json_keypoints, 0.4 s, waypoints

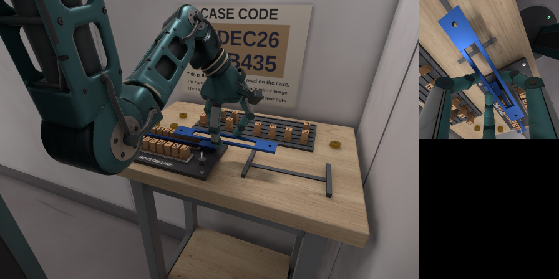R 347 173 72, 4 2 -100, -96 28 -3, 41, tips 0 -27 151, 29 17 153, -22 13 151. Base. Camera 114 -286 354, 34 80 -50, 92 -40 -1
{"arm": {"points": [342.9, 171.0, 192.3, 376.8, 164.7, 73.3, 318.2, 181.9, 71.4], "thumb": [0.0, -27.5, 151.2], "index": [28.6, 16.5, 152.5], "middle": [-22.4, 13.0, 150.8]}, "base": [0.0, 0.0, 0.000]}

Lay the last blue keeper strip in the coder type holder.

{"arm": {"points": [242.7, 226.1, 191.5, 270.3, 223.3, 72.5, 225.9, 236.9, 70.9], "thumb": [0.0, -23.3, 149.8], "index": [16.9, 9.7, 147.8], "middle": [-15.2, 9.1, 147.9]}}
